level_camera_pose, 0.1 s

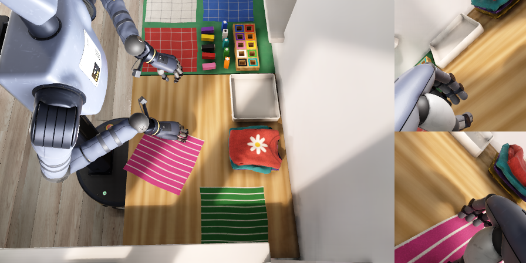R -95 1210 471, 2 100 0, 99 -2 15, 77, tips 15 1 125, 21 92 126, 4 95 125, -12 93 122, -27 93 108. L -98 1123 684, 10 99 -1, -99 10 11, 20, tips 15 -29 124, 21 -64 125, 4 -65 125, -12 -65 122, -28 -67 109. Base. Camera 1985, 1 93 37, 100 -1 0
R476802368502600500599498515077t500500500i500500500m500500500r500500500l500500500 L475781421510599499401510511020t500500500i500500500m500500500r500500500l500500500 B500500500

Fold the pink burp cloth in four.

R476802368502600500599498515073t501503499i500495499m500493500r500492500l500492502 L475781421510599499401510511024t500503500i500496500m500497500r500497500l500497500
